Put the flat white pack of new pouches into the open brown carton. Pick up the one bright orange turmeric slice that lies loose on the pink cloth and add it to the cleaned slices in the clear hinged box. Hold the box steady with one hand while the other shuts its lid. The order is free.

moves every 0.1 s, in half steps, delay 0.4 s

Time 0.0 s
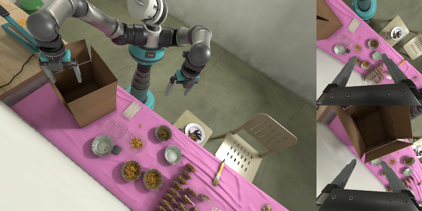C559 R440645344500600500598500518080e440605408 L553643341499600500598501518080e570608402

hold
R500498500 L500498500
R500490500e500490500 L500490500e500490500
R500480500e500480500 L500482500e502480501
R500472500e500470500 L500472500e502468501
R500464500e500464500 L500464500e500462500
R500456500e501458498 L500454500e497460498
R500448500e504456498 L500446500e489464495
R500450500e504456498 L500450500e491464496
R500456500e503458499 L500458500e497462498
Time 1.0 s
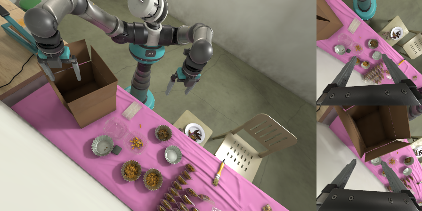C559 R440640344500600501598500518080e440599408 L553638341499600500598501518080e570602402

R500460500e500460500 L500462500e500462500
R500462500e500460500 L501462498e502460501
R500460500e500460500 L500460500e500460500
R500460500e500460500 L500460500e500460500
R500462500e497460501 L500462500e502460501
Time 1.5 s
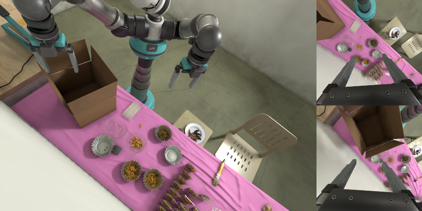C559 R440627344500600500598499518080e441588407 L553626341499600500598501518080e568592401

R500462500e500460500 L500460500e500460500
R500460500e500460500 L500460500e500460500
R500460500e500460500 L500462500e500460500
R500462500e497460501 L500462500e503460499
R500460500e500460500 L500458500e500460500
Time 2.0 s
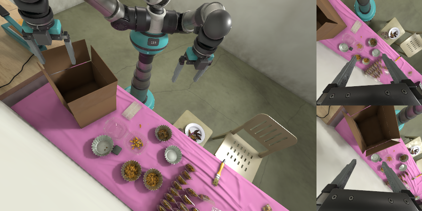C559 R440616344500600501598500518080e441577407 L553615341499600500598501518080e568581401

R500460500e500460500 L500460500e500460500
R500458500e500460500 L498460499e498460499
R500460500e500460500 L501460498e498460499
R500460500e500458500 L500458500e500460500
R500460500e500460500 L500460500e502458501
